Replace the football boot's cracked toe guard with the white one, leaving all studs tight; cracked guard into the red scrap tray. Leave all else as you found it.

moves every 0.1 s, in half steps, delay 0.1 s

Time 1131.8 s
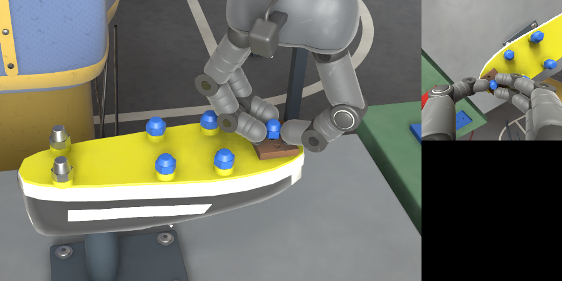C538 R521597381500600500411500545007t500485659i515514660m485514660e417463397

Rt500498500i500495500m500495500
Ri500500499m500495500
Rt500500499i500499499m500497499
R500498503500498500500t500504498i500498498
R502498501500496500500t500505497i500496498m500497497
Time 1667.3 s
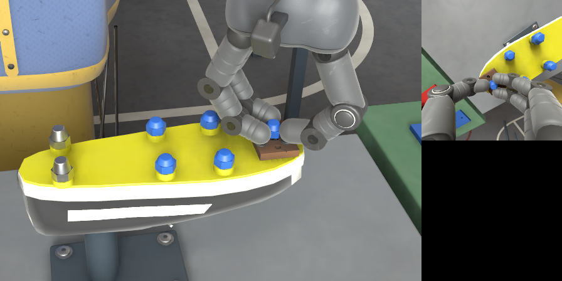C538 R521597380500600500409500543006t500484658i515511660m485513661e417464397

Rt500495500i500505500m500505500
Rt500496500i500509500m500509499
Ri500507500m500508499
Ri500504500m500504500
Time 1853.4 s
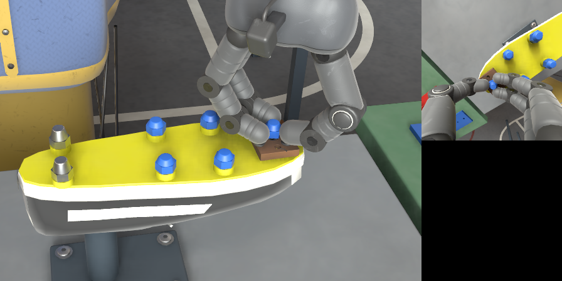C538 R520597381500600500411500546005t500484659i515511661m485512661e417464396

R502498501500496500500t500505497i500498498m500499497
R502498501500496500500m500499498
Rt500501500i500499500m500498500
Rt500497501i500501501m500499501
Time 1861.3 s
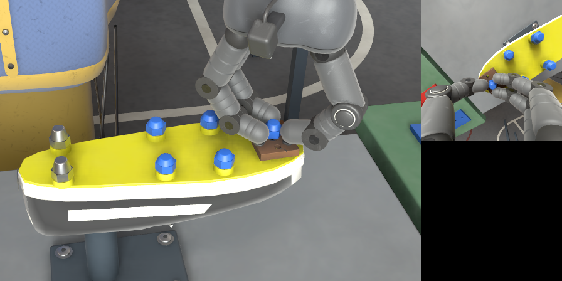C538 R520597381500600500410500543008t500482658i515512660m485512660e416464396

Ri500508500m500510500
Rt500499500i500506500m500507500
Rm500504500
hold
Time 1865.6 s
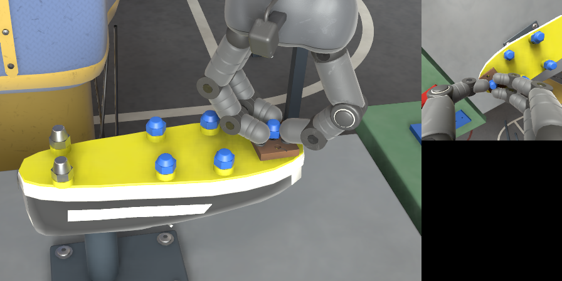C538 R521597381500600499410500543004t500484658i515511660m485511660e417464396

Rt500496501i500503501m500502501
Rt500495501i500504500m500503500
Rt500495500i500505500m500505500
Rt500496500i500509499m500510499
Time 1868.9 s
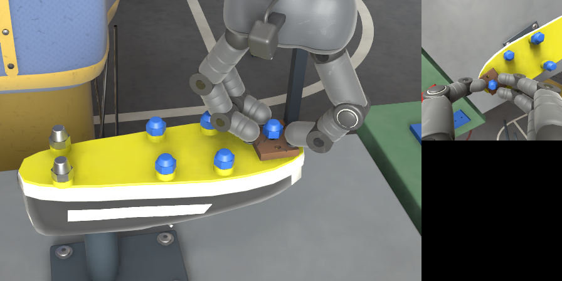C538 R520597381500600500410500543020t500478659i515521660m485521660e416464396

R502496501500506500500t500505500i500495500m500496500
R502496501500506500500m500495500
Rt500505500i500495500m500495500
Rt500504500i500495500m500495500
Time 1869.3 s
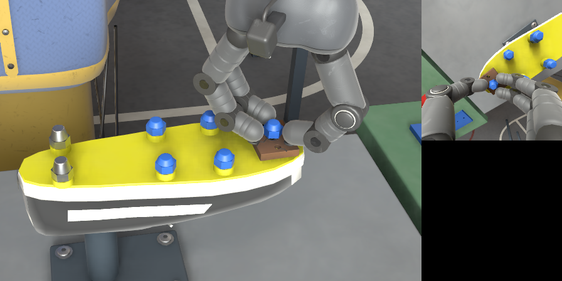C538 R521597381500600500411500546013t500482659i515517660m485517660e416464395

Rt500503500i500495500m500495500
Rt500503500i500495500m500495500
Rt500498500i500494500m500495500
Ri500500499m500494499
R500498503500498500500t500501499i500499499m500499499
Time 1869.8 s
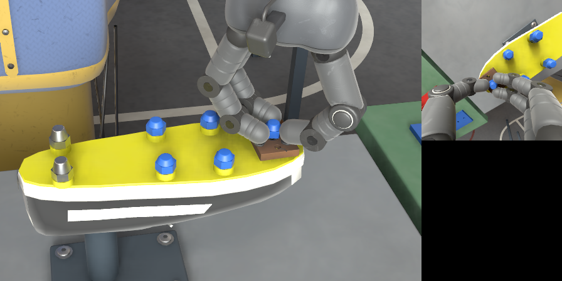C538 R521597381500600500411500546005t500484659i515511661m485512661e416464395

R502498501500496500500t500505498i500498498m500499498
R502498501500496500500t500506497i500496498m500497497e505498507
R500498503500496500500t500503499i500497499m500498499
Rt500499500i500499500m500499500
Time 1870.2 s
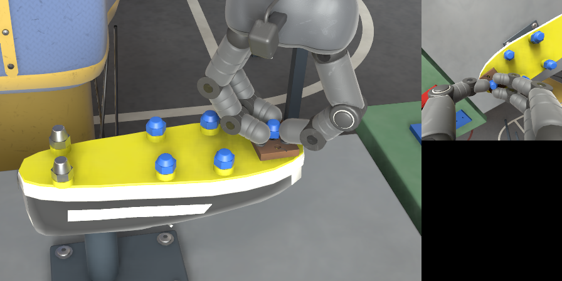C538 R521597381500600500410500544004t500485658i515511660m485511660e417464396

R499498502500498500500t500498500i500501500m500501500
Rt500496500i500503500m500502500
Rt500496500i500504500m500504500
Rt500495500i500505500m500505500
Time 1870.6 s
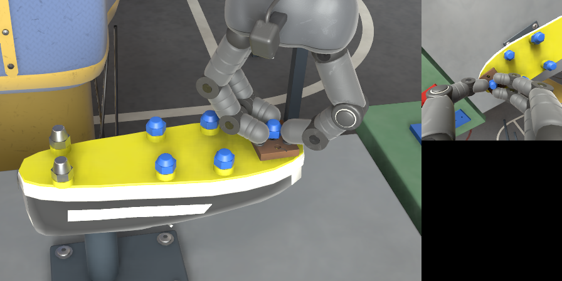C538 R521597381500600500409500543010t500481659i515513660m485513660e417463397

Rt500496500i500508500m500509500
Ri500506500m500506500
Rt500499500
R500498503
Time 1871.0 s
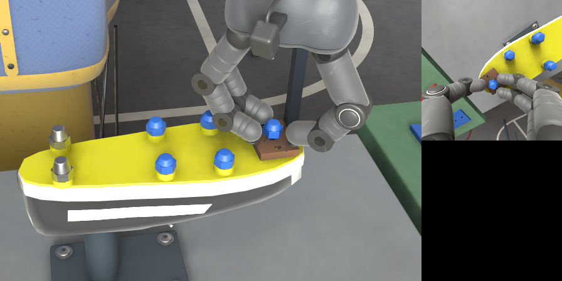C538 R521597381500600500410500543020t500478659i515520660m485521660e417463397

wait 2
R499498502498504499500
R499498502498506499500t500506500i500495500m500495500
R499498502500504500500
Rt500506500i500494500m500494500
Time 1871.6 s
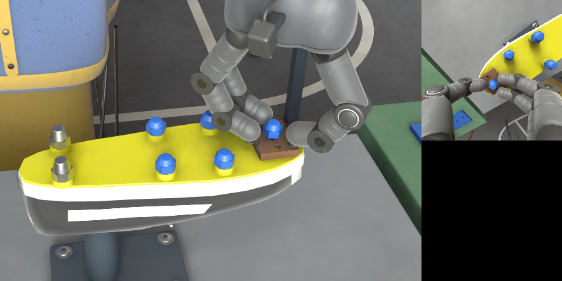C538 R521597381501600500411501545019t500479659i515520661m485520660e416463396

Rt500504500i500494500m500494500
Rt500503500i500494500m500494500
Rt500498500i500494500m500494500
Ri500494499m500494499
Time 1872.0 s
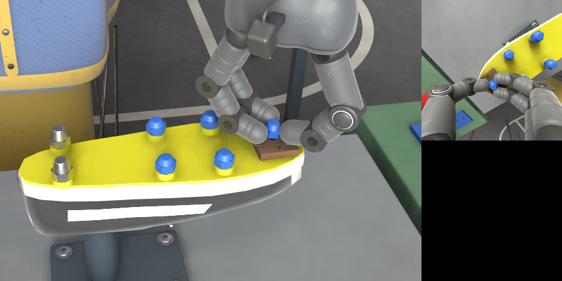C538 R521597381500600500411500545006t500485659i515513661m485513661e416464396

R500498503t500501499i500499499m500498499
Rt500504498i500499498m500498498
R502498501500498500500t500506497i500498497m500498497
R502498501500496500500m500497498
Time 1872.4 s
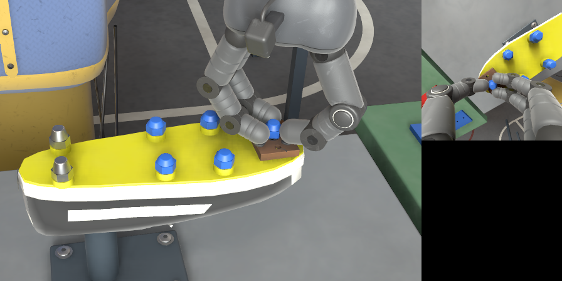C538 R520597381500600500411500545005t500484659i515511661m485511661e416464396

R500498503500496500500t500503499i500498499
Rt500501500i500499500m500499500
R500496503499498502500t500498500i500501500m500501500
Rt500497500i500502500m500502500
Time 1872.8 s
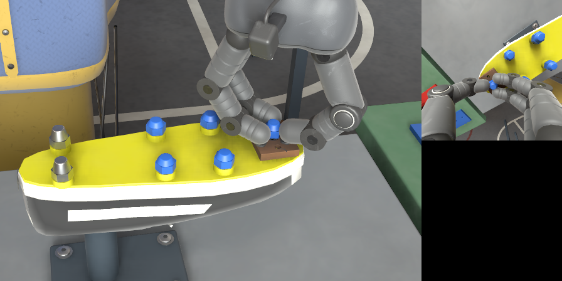C538 R521597381500600500410500543004t500485658i515511660m485511660e416464396

Rt500496500i500504500m500504500
R499498502t500495500i500505500m500505500
Rt500495500i500509500m500509500
Rt500497500m500506500
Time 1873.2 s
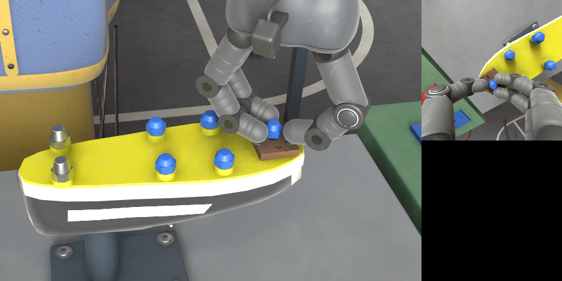C538 R521597381500600500409500542014t500480658i515515660m485516661e417463397

Ri500504500
hold
hold
R500498503500504500500
R500498503500506500500t500506501i500496500m500495500
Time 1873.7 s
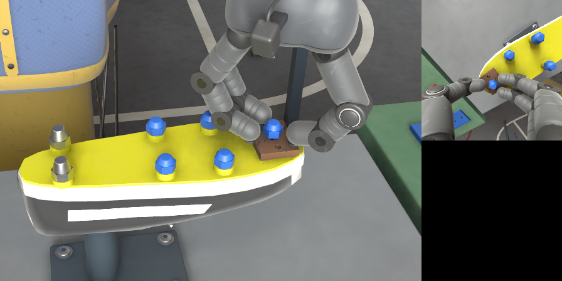C538 R521597381500600500409500542021t500477658i515521660m485521661e417463397

R499498502500506500500i500495500m500494500
Rt500506500i500495500m500494499
Rt500504500i500495500m500494500
R500498503i500495500m500494500
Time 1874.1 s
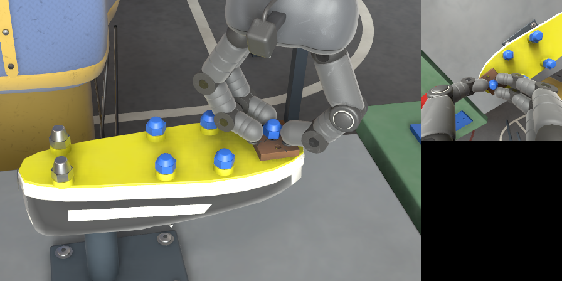C538 R520597381500600500411500546011t500483659i515517660m485516661e417464396

Rt500498500i500495500m500495500
Rt500497499i500495500m500494499
Rt500500499i500499500m500499499
R502498501498498499500t500504498i500499498m500498498
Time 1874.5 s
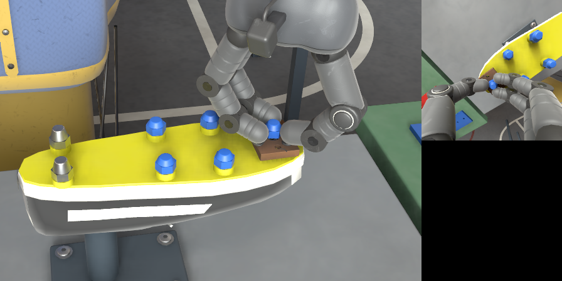C538 R520597381500600500411500546007t500483659i515512661m485511661e417464396

R502498501500496500500t500506498i500498498m500497498
R502498501500496500500i500497498m500495498
R500498503500496500500t500503499m500497499
Rt500500499i500499500m500499500
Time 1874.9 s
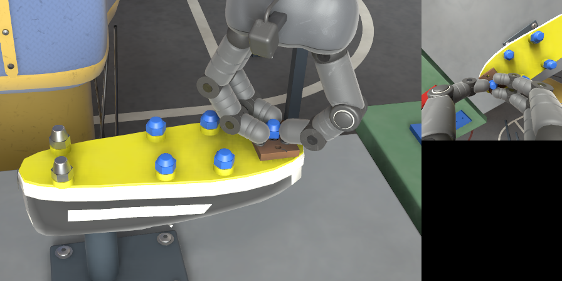C538 R521597381500600500410500544004t500485658i515512660m485511660e417464397

R499498502500498500500t500498500i500501500m500501500
Rt500497500i500503500m500503500
Rt500496500i500504500m500504500
Rt500495500i500505500m500505500
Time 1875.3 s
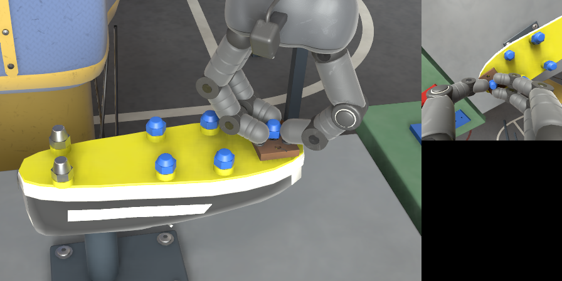C538 R521597381500600500409500542008t500483658i515513660m485512660e417463397

Ri500507500m500509500
Rm500508499
Rm500504499
Rm500501500
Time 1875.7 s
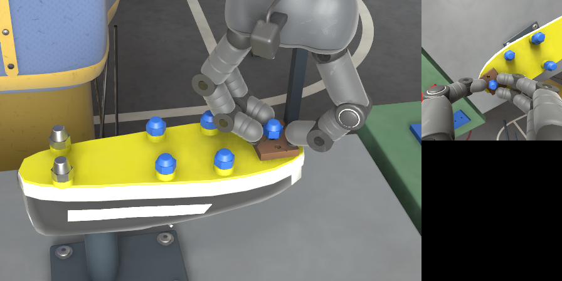C538 R521597381500600500409500542019t500479658i515519660m485520660e417463397

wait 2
R500498503500504500500
R500496503500506500500t500504500i500496500m500496500
R499496502500506500500t500505500i500495500m500495500
R499498502i500495500m500495500
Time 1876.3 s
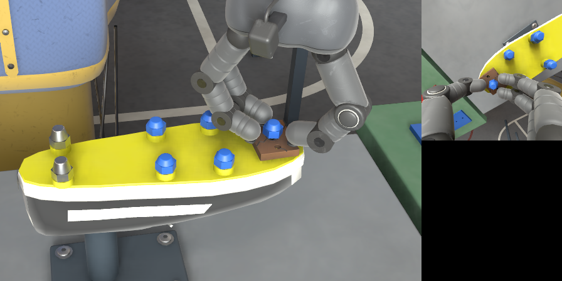C538 R521597381500600500411500545017t500480658i515519660m485519660e417464396

Rt500503500i500495500m500495500
Rt500503500i500495500m500495500
Rt500503500i500495500m500495500
Rt500498500i500495500m500495500
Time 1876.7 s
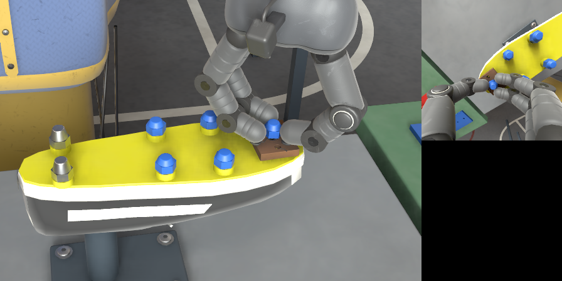C538 R521597381500600500411500546008t500484658i515514660m485514660e417464396

Ri500495500m500494500
R500498503500498500500t500500499i500499500m500499499
R502498501500496500500t500503499i500499499m500499498
R502498501500496500500t500505498i500498498m500498497
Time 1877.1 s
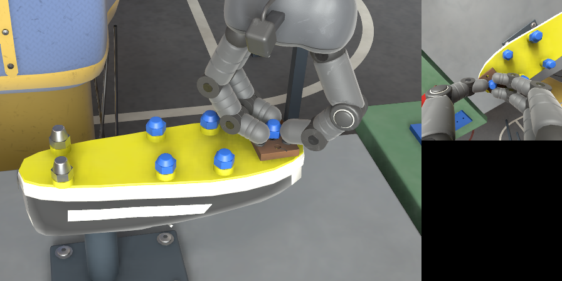C538 R520597381500600500411500545006t500483658i515510661m485511661e417464396

R502498501500496500500m500497498
Rt500500499i500499500m500499500
Rt500497501i500501501m500501501
Rt500496501i500502501m500502501
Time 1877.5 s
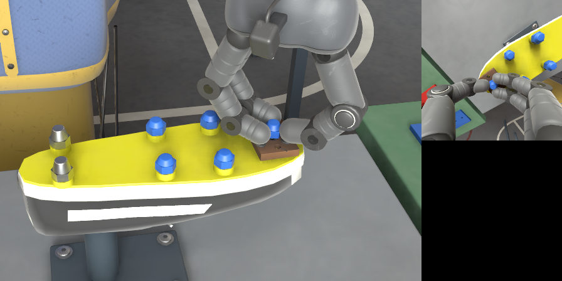C538 R521597381500600500410500543006t500484658i515511661m485512661e417464396

Rt500495500i500504500m500504500
Rt500495500i500505500m500505500
Rt500496500i500510499m500509499
Rt500499500i500508499
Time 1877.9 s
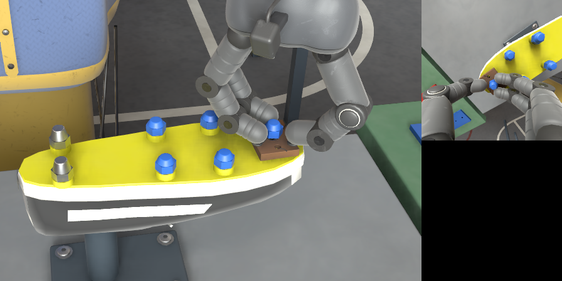C538 R521597381500600500410500543015t500478658i515515661m485516661e417464397

Ri500504500m500504500
Ri500501500
Rm500499500
hold
R498498503500502500500
R498498503500504500500t500504501i500496500m500496500
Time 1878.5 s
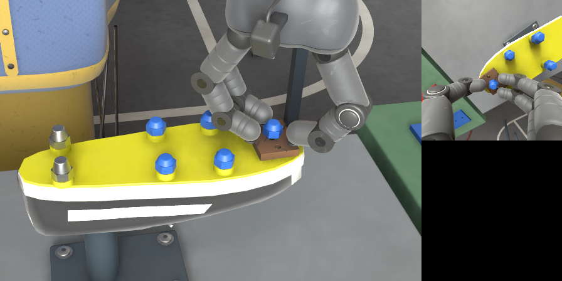C538 R521597381500600500410500543021t500478658i515521660m485521660e417464397

Ri500495500m500495500
R500498503498502499500t500504500i500495500m500495500
Rt500504500i500495500m500495500
Ri500495500m500495500
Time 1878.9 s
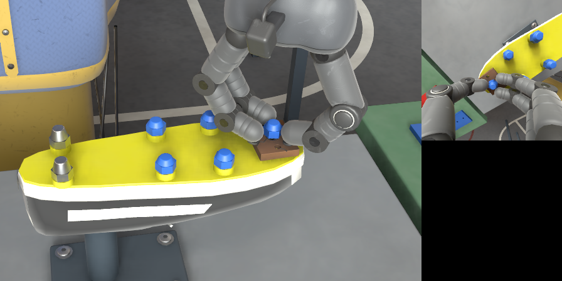C538 R520597381500600500411500545012t500482659i515516660m485516660e416464396

Rt500503500i500495500m500495500
Rt500498500i500495500m500495500
Ri500498500m500495500
R499498502500498500500t500501499i500499499m500499499
Rt500504498i500498498m500499498
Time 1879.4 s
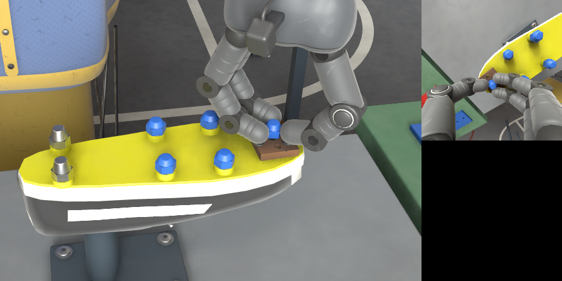C538 R520597381500600499411501545006t500482659i515511661m485510661e416464396

R502498501500496500500t500506498i500497498m500498498
Rt500503499i500499499m500498499
R499498502500498500500t500499500i500499500m500499500
R499498502t500497500i500501500m500501500
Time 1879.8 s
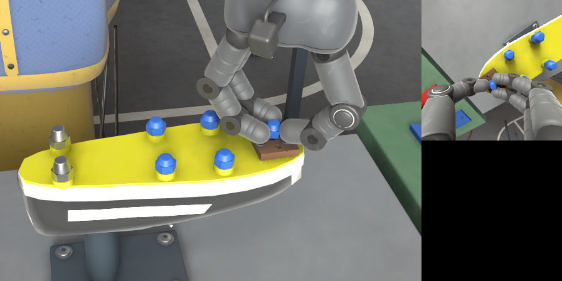C538 R521597381500600500410500543004t500485658i515511660m485511660e416464396

Rt500496500i500503500m500502500
Rt500496500i500504500m500504500
Rt500495500i500505500m500505500
Ri500507500m500510500
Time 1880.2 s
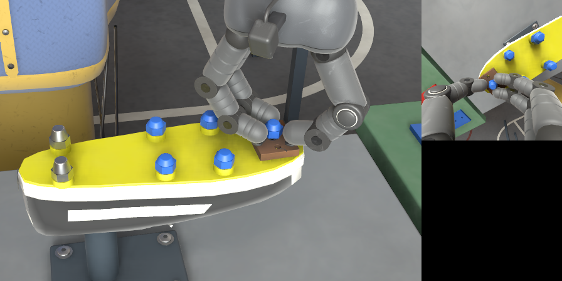C538 R521597381500600500410500543013t500479659i515515660m485514660e416464396

Rt500499500m500508500
Rm500504500
hold
hold
R500496503500502500500
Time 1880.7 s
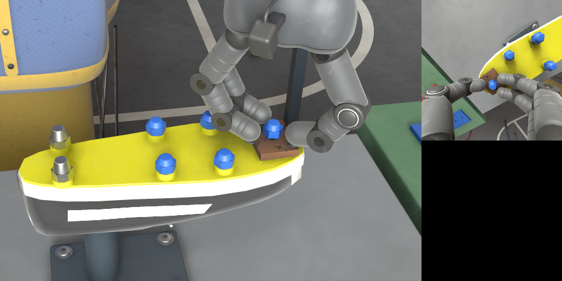C538 R520597381500600500410500543020t500478659i515520660m485521660e416464396

R500496503500506500500t500506500i500496500m500496500
Ri500495500m500495500
Rt500506500m500495500
Rt500504500i500495500m500495500
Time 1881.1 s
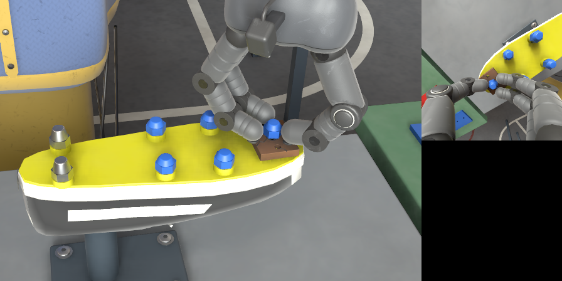C538 R521597381500600500411500545012t500483659i515517660m485517660e416464396

Rt500498500i500495500m500495500
Ri500495500m500495500
Ri500495500m500495500
Ri500501500m500495500
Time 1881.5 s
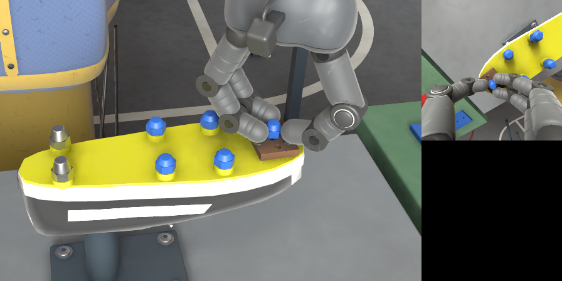C538 R520597381500600500411500545008t500482659i515512660m485512660e416464396

Rt500502499i500500499m500499499
R502498501500498500500t500504498i500498498m500499498
R502498501500496500500t500505497i500496498m500497497
R502498501500496500500t500504499i500497499m500497498
Rt500501500i500500499m500500499
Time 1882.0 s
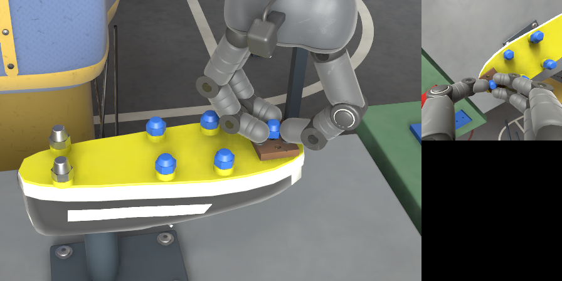C538 R521597381500600500410500544004t500484657i515511659m485511660e416464396

R499498502500498500500t500496501i500506500m500506500
Rt500494501i500509501m500509500
Rt500494501i500509501m500509500
hold
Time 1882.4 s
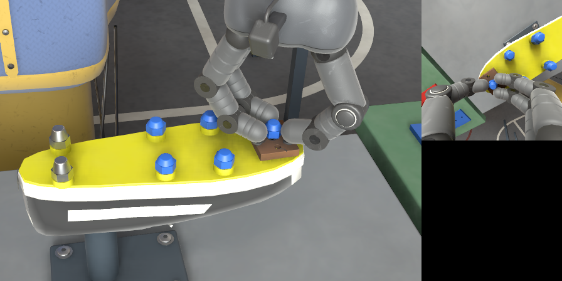C538 R521597381500600500409500542012t500481658i515516660m485515660e416464396

Ri500502500m500502500
hold
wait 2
R500498503500504500500
R500498503500506500500t500505500i500496500m500496500
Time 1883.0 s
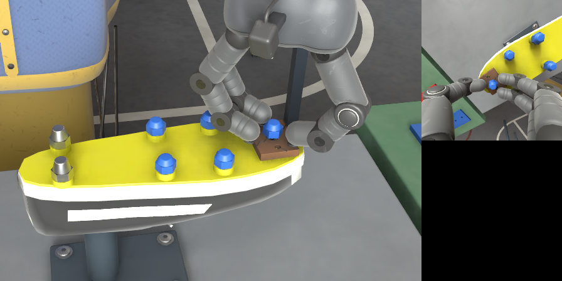C538 R520597381500600500410500543021t500478659i515521660m485521660e416464396

R502498501500506500500t500506500i500495500m500495500
Ri500495500
Rt500504500i500495500m500495500
Rt500503500i500495500m500495500
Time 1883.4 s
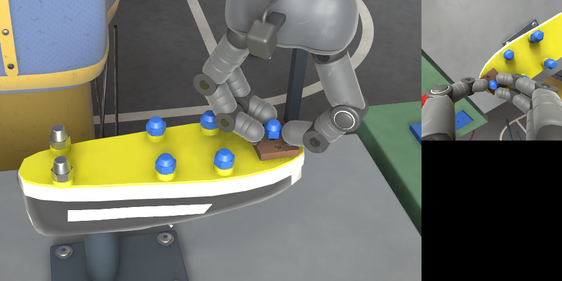C538 R521597380500600500411500546011t500483659i515516660m485516660e416464396

Rt500503500i500495500m500495500
Rt500499500i500495500m500495500
Ri500500499m500495500
R500498503500498500500i500501499m500494499
R500498503500496500500t500503499i500498499m500499499
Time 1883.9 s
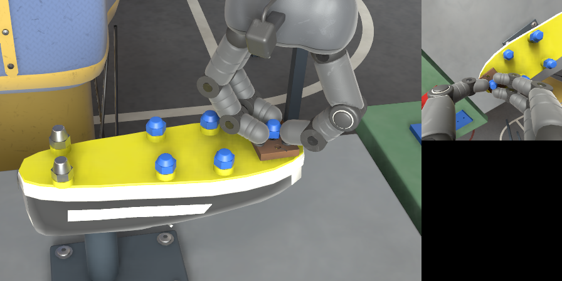C538 R521597381500600500411500545006t500483659i515512660m485511661e416464396

R500498503499496502500t500505498i500496499m500499498
R502498501499496502500t500504498
Rt500500499i500500499m500499500
Rt500497501i500502500m500500501
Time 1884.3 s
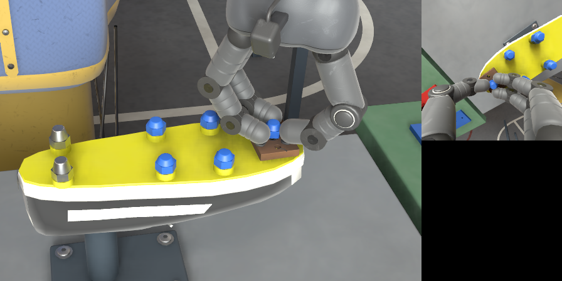C538 R521597381500600500410500543004t500485659i515512660m485511660e417464397

Rt500496501i500503500m500501501
R499498502t500495500i500504500m500503500
Rt500495500i500505500m500504500
Ri500507499m500510499
Ri500505500m500510499
